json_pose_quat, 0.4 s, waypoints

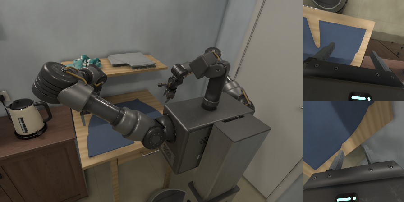R 542 -83 975, 44 2 -90, 87 -23 43, 60. L 368 442 1030, 0 0 -100, 0 100 0, 110. Base. Camera -365 487 1623, 75 -38 -54, -41 -91 7
{"right": {"position": [0.542, -0.083, 0.975], "rotation": [0.135, 0.763, 0.605, 0.185], "gripper": 0.060}, "left": {"position": [0.368, 0.442, 1.030], "rotation": [0.000, 0.000, 1.000, 0.000], "gripper": 0.110}, "base": [0.000, 0.000, 0.000]}

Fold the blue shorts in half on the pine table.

{"right": {"position": [0.595, -0.075, 0.948], "rotation": [0.049, 0.851, 0.435, 0.291]}}
